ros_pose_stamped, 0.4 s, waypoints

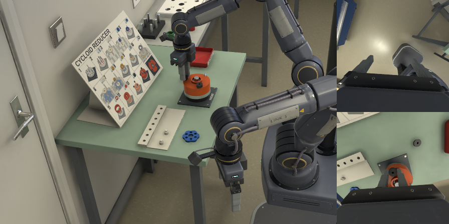R 517 -192 97, 0 0 -100, -25 -97 0, 23. L 202 461 200, 0 0 -100, 47 -88 0, 110. Base. Camera -10 1367 1186, 29 -74 -61, -95 -30 -9
right_pose: {position: {x: 0.5171, y: -0.1916, z: 0.0969}, orientation: {x: -0.992, y: 0.128, z: 0.000, w: 0.000}}
right_gripper: {position: 0.0232}
left_pose: {position: {x: 0.2022, y: 0.4607, z: 0.2001}, orientation: {x: 0.970, y: 0.244, z: 0.001, w: 0.002}}
left_gripper: {position: 0.1100}
base: {forward: 0.0000, left: 0.0000, turn_left: 0.000}

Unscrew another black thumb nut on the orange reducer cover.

right_pose: {position: {x: 0.5180, y: -0.1911, z: 0.0972}, orientation: {x: -0.959, y: -0.284, z: 0.001, w: 0.000}}
right_gripper: {position: 0.0116}
left_pose: {position: {x: 0.2025, y: 0.4607, z: 0.2000}, orientation: {x: 0.970, y: 0.244, z: 0.001, w: 0.002}}
base: {forward: 0.0001, left: -0.0001, turn_left: 0.000}
